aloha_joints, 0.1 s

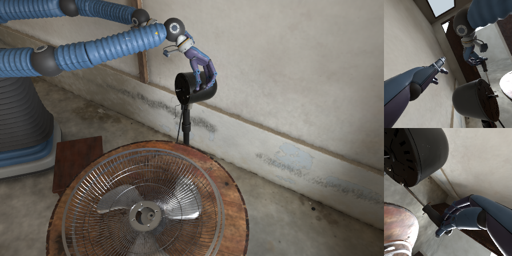R joints 123 32 -95 31 56 -68 -26, 1072 -688 960, -9 -78 -62, 96 9 -26, 22, tips 15 24 145, 22 61 142, 5 60 143, -11 60 137. L joints 114 -8 -84 43 88 -20 23, 1034 -394 939, 25 -64 -72, -71 39 -59, 0, tips 62 -120 84, 33 -128 136, -18 -139 134, -20 -125 135. Torso joints 113. Camera 765 -1476 1616, 23 65 -73, 96 -29 5
[1.986, -0.137, -1.470, 0.744, 1.530, -0.341, 0.408, 0.00, 0.062, -0.120, 0.084, 0.033, -0.128, 0.136, -0.018, -0.139, 0.134, -0.020, -0.125, 0.135, 2.145, 0.560, -1.657, 0.548, 0.984, -1.181, -0.456, 0.19, 0.015, 0.024, 0.145, 0.022, 0.061, 0.142, 0.005, 0.060, 0.143, -0.011, 0.060, 0.137, 0.113]

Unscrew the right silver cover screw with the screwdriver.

[1.986, -0.137, -1.470, 0.745, 1.529, -0.341, 0.408, 0.00, 0.062, -0.121, 0.084, 0.033, -0.127, 0.137, -0.020, -0.136, 0.135, -0.018, -0.126, 0.135, 2.142, 0.554, -1.648, 0.534, 0.995, -1.172, -0.492, 0.06, 0.015, 0.053, 0.142, 0.021, 0.046, 0.136, 0.005, 0.052, 0.139, -0.010, 0.056, 0.136, 0.113]
